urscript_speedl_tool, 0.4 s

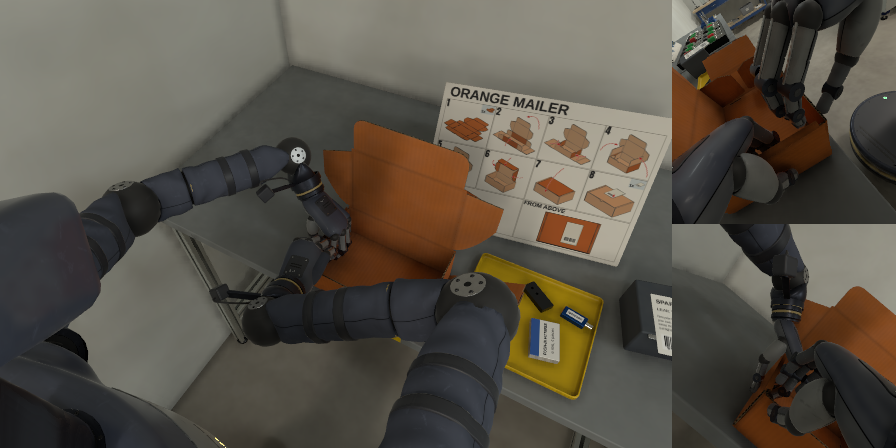R -102 724 493, 16 86 47, 28 -50 82, 24, tips 15 27 125, 21 66 125, 4 66 126, -12 67 122, -27 69 109. L -82 785 555, -15 98 -16, -80 -2 60, 3, tips 18 -39 123, 22 -58 124, 5 -57 125, -12 -57 120, -27 -55 109. Base. Camera 1675, -6 78 63, 100 7 0

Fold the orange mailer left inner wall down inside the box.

speedl(in_tool([-0.006, 0.007, 0.031, 0.00, 0.00, 0.00]), a=5) # right
rq_move(191) # right
set_thumb([0.000, 0.000, 0.000]) # right
set_index([0.000, 0.000, 0.000]) # right
set_middle([0.000, 0.000, 0.000]) # right
set_ring([0.000, 0.000, 0.000]) # right
set_little([0.000, 0.000, 0.000]) # right
speedl(in_tool([0.000, 0.000, 0.000, 0.00, 0.00, 0.00]), a=5) # left
rq_move(254) # left
set_thumb([0.000, 0.000, 0.000]) # left
set_index([0.000, 0.002, -0.002]) # left
set_middle([0.000, 0.000, 0.000]) # left
set_ring([0.000, 0.000, 0.000]) # left
set_little([0.000, 0.000, 0.000]) # left
set_base([0.000, 0.000, 0.000])
